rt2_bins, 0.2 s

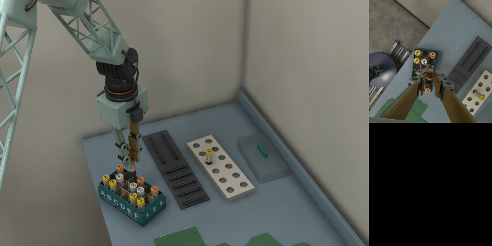R 560 -462 165, 0 0 -100, 49 -87 0, 22. Base. Camera -511 -269 1165, 73 -25 -63, -35 -94 -3

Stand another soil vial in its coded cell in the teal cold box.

0 128 128 113 128 128 128 228 128 128 128
